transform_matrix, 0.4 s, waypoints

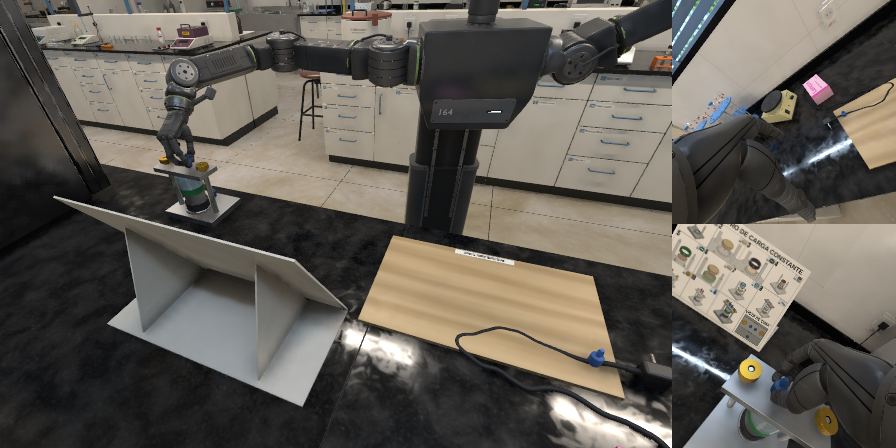R 275 -693 1065, 9 17 -98, 96 -29 4, 9, tips 12 28 104, 21 48 105, 5 51 104, -9 36 47, -18 36 43. L 442 293 1239, 0 0 -100, -100 0 0, 81, tips 13 10 103, 18 -89 104, 3 -90 105, -11 -90 102, -24 -88 86. Base. Camera 993 -233 1424, -79 -11 -60, -11 99 -5
right matrix: 0.281 0.955 0.093 0.275 0.940 -0.294 0.174 -0.693 0.193 0.039 -0.980 1.065; gripper: 0.009; thumb: 0.012 0.028 0.104; index: 0.021 0.048 0.105; middle: 0.005 0.051 0.104; ring: -0.009 0.036 0.047; little: -0.018 0.036 0.043
left matrix: 0.001 -1.000 0.000 0.442 -1.000 -0.001 -0.002 0.293 0.002 0.000 -1.000 1.239; gripper: 0.081; thumb: 0.013 0.010 0.103; index: 0.018 -0.089 0.104; middle: 0.003 -0.090 0.105; ring: -0.011 -0.090 0.102; little: -0.024 -0.088 0.086
base: 0.000 0.000 0.000

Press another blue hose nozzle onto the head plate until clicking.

right matrix: 0.282 0.956 0.086 0.275 0.939 -0.293 0.177 -0.693 0.195 0.031 -0.980 1.053; gripper: 0.000; thumb: 0.015 0.052 0.094; index: 0.017 0.034 0.100; middle: 0.005 0.041 0.100; ring: -0.009 0.035 0.047
left matrix: 0.001 -1.000 -0.001 0.442 -1.000 -0.001 -0.001 0.291 0.001 0.001 -1.000 1.239
